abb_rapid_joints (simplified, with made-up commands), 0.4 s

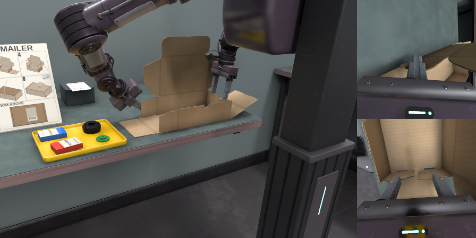R joints 69 43 -92 101 -70 -14 54, 430 -135 86, 1 14 -99, 100 1 1, 69. L joints 38 55 -67 81 -36 19 96, 509 181 46, 26 -72 -65, -23 -69 68, 0. Torso joints 795. Base. Camera -513 631 447, 79 -48 -37, -51 -86 4
T_ROB_R: MoveAbsJ [69.2,43.5,-91.8,101.4,-69.5,-13.6,53.5], v10, fine, tool0;
T_ROB_R: g_MoveTo 68.7;
T_ROB_L: MoveAbsJ [37.6,54.8,-66.6,81.2,-36.0,18.7,95.9], v10, fine, tool0;
T_ROB_L: g_MoveTo 0.0;
Set_torso [794.5];
Set_base [0.0,0.0,0.0];

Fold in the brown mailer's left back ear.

T_ROB_R: MoveAbsJ [68.5,42.9,-92.3,99.8,-68.9,-13.3,52.5], v20, fine, tool0;
T_ROB_R: g_MoveTo 69.7;
T_ROB_L: MoveAbsJ [33.0,57.1,-68.1,104.2,-32.2,-14.9,104.4], v300, fine, tool0;
T_ROB_L: g_MoveTo 0.3;
Set_torso [793.0];
Set_base [0.0,0.1,0.0];
